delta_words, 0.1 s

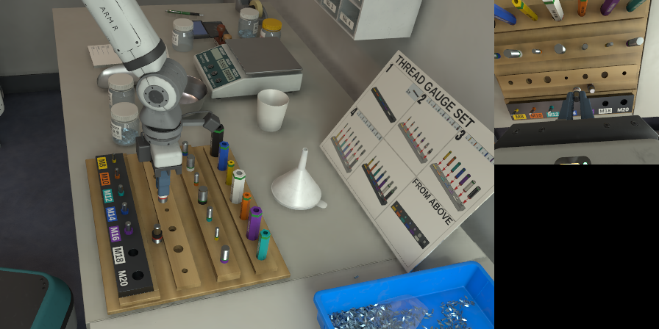R -92 667 730, 0 100 1, 32 1 -95, 11. Base. Camera 782, 7 63 77, 99 -10 0

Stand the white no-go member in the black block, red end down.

R left 20 down 13 near 47 tipaway 0 close 11 B500500500
